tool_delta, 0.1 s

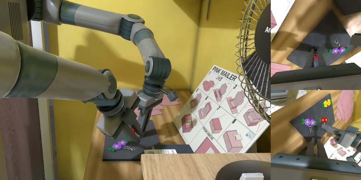R 23 335 602, 39 76 52, 48 -65 59, 13. L 37 391 729, -17 98 12, -55 0 -83, 13. Base. Camera 416, 1 30 96, 100 -5 0

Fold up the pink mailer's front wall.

R500500500500500500500 L500499481500500500500
